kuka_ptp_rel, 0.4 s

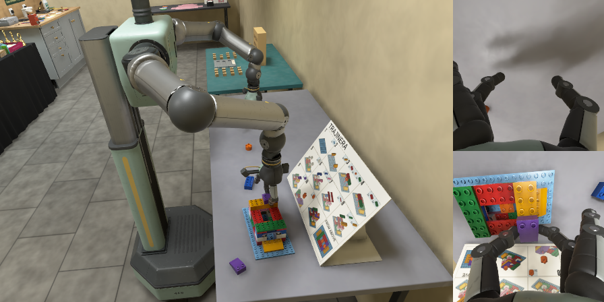R joints 98 69 -121 109 -67 -4 34, 430 -397 858, -1 2 -100, -8 100 2, 25, tips 0 -22 144, 23 86 142, 0 20 146, -23 86 142. L joints 78 49 -100 103 -73 -13 -13, 475 260 821, 0 1 -100, 92 40 1, 76, tips 0 48 145, 23 -102 129, 0 -46 146, -23 -101 131. Torso joints 762. Base. Camera 273 -1119 1558, 3 82 -57, 100 -7 -6

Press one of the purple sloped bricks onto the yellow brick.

R: PTP_REL {A1 -1.01, A2 0.02, A3 -0.26, A4 -0.37, A5 1.05, A6 -0.50, A7 -0.46}
R: GRIP(9.5)
L: PTP_REL {A1 0.05, A2 -0.12, A3 0.02, A4 -0.13, A5 -0.08, A6 0.08, A7 0.01}
